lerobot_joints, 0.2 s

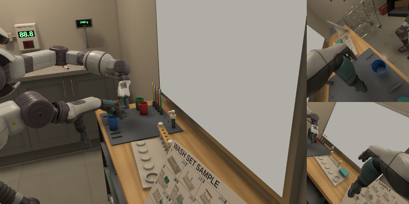R joints 117 102 -82 132 99 -30 -4, 568 -373 349, 39 25 -88, 75 46 47, 119, tips 21 -14 152, 30 130 154, 6 130 154. L joints 111 65 -93 98 119 -63 -67, 670 305 129, 1 1 -100, 0 100 1, 72, tips 21 7 153, 21 -115 155, 9 -54 93. Torso joints 434. Base. Camera 613 -1239 762, 14 92 -36, 98 -17 -5
{"right_j1.pos": 116.5, "right_j2.pos": 102.4, "right_j3.pos": -82.3, "right_j4.pos": 131.8, "right_j5.pos": 99.1, "right_j6.pos": -30.1, "right_j7.pos": -4.4, "right_grip.pos": 100, "right_thumb_x.pos": 21.3, "right_thumb_y.pos": -13.6, "right_thumb_z.pos": 151.9, "right_index_x.pos": 29.9, "right_index_y.pos": 129.6, "right_index_z.pos": 153.6, "right_middle_x.pos": 5.8, "right_middle_y.pos": 130.3, "right_middle_z.pos": 154.5, "left_j1.pos": 111.3, "left_j2.pos": 65.1, "left_j3.pos": -93.0, "left_j4.pos": 98.4, "left_j5.pos": 119.2, "left_j6.pos": -63.2, "left_j7.pos": -66.7, "left_grip.pos": 60, "left_thumb_x.pos": 21.2, "left_thumb_y.pos": 7.3, "left_thumb_z.pos": 153.2, "left_index_x.pos": 21.3, "left_index_y.pos": -115.5, "left_index_z.pos": 155.4, "left_middle_x.pos": 8.5, "left_middle_y.pos": -54.1, "left_middle_z.pos": 93.3, "t1.pos": 434.1, "forward.pos": 0.0, "left.pos": 0.0, "turn_left.pos": 0.0}

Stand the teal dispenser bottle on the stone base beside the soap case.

{"right_j1.pos": 116.8, "right_j2.pos": 102.5, "right_j3.pos": -82.0, "right_j4.pos": 131.8, "right_j5.pos": 99.3, "right_j6.pos": -30.4, "right_j7.pos": -4.3, "right_grip.pos": 100, "right_thumb_x.pos": 21.2, "right_thumb_y.pos": -13.5, "right_thumb_z.pos": 151.9, "right_index_x.pos": 30.0, "right_index_y.pos": 129.5, "right_index_z.pos": 153.6, "right_middle_x.pos": 5.7, "right_middle_y.pos": 130.2, "right_middle_z.pos": 154.5, "left_j1.pos": 113.2, "left_j2.pos": 68.9, "left_j3.pos": -94.4, "left_j4.pos": 98.5, "left_j5.pos": 121.4, "left_j6.pos": -65.5, "left_j7.pos": -70.1, "left_grip.pos": 50, "left_thumb_x.pos": 21.2, "left_thumb_y.pos": -3.7, "left_thumb_z.pos": 153.2, "left_index_x.pos": 21.3, "left_index_y.pos": -108.5, "left_index_z.pos": 154.4, "left_middle_x.pos": 8.5, "left_middle_y.pos": -54.1, "left_middle_z.pos": 93.2, "t1.pos": 431.8, "forward.pos": 0.0, "left.pos": 0.0, "turn_left.pos": 0.0}
